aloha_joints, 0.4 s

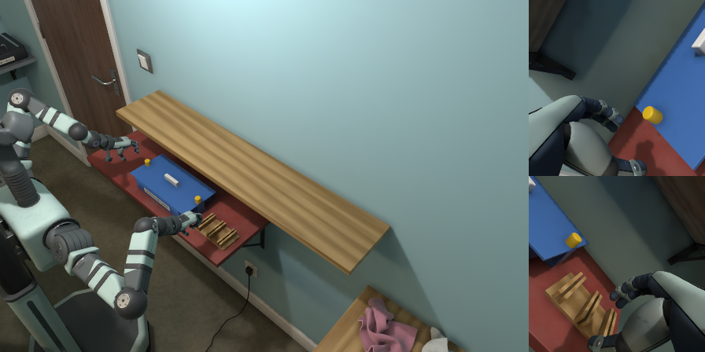R joints 153 93 51 137 68 19 -52, 438 -332 916, 29 2 -96, 96 5 29, 46, tips 12 10 105, 20 69 105, 5 68 105, -8 34 55. L joints 148 30 47 129 54 17 -4, 497 156 936, 22 6 -97, -98 5 -22, 48, tips 12 -9 105, 20 -69 105, 5 -70 105, -8 -34 55. Torso joints 600. Base. Camera -100 -1203 2116, 53 50 -69, 70 -72 1
[2.576, 0.521, 0.815, 2.245, 0.951, 0.305, -0.068, 0.59, 0.012, -0.009, 0.105, 0.020, -0.069, 0.105, 0.005, -0.070, 0.105, -0.008, -0.034, 0.055, 2.678, 1.622, 0.899, 2.398, 1.188, 0.338, -0.902, 0.57, 0.012, 0.010, 0.105, 0.020, 0.069, 0.105, 0.005, 0.068, 0.105, -0.008, 0.034, 0.055, 0.600, 0.000, 0.000, 0.000]

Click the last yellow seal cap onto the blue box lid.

[2.580, 0.530, 0.812, 2.253, 0.949, 0.312, -0.069, 0.61, 0.012, -0.007, 0.105, 0.020, -0.071, 0.105, 0.005, -0.072, 0.105, -0.008, -0.034, 0.054, 2.678, 1.622, 0.899, 2.398, 1.188, 0.338, -0.902, 0.59, 0.012, 0.009, 0.105, 0.020, 0.071, 0.105, 0.005, 0.070, 0.105, -0.008, 0.034, 0.055, 0.600, 0.000, 0.000, 0.000]
